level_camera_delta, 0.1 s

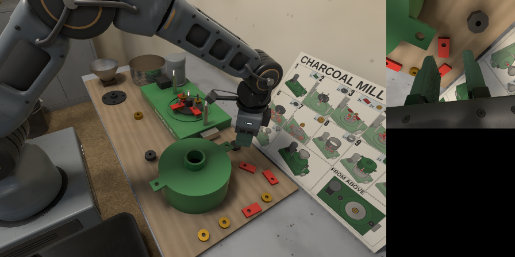R 137 406 416, 0 100 1, 26 -1 97, 32. Base. Camera 521, 0 67 74, 100 -1 0

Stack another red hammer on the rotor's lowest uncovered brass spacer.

R514541481500523499500 B500500500
